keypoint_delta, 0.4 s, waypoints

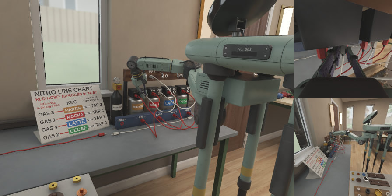R -4 312 1291, 32 89 32, 78 -44 45, 19. Base. Camera 1271, 1 25 97, 100 -5 0

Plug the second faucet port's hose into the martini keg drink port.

R499496498491504496507496505
